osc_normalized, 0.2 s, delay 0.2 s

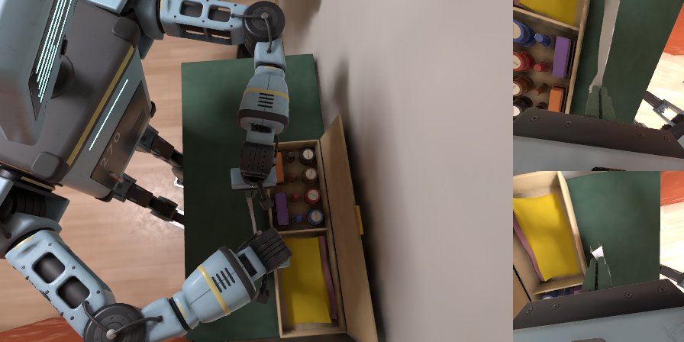R 534 -180 162, -2 -19 -98, -89 -45 11, 2. L 440 -5 159, -1 -20 -98, -89 -44 10, 2. Base. Camera 517 -168 1039, -9 25 -96, 94 35 0

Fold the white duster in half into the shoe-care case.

[0.025, -0.049, 0.000, 0.000, 0.000, 0.000, 1.00, 0.032, -0.049, -0.001, -0.018, 0.007, -0.001, 1.00, 0.000, 0.000, 0.000]
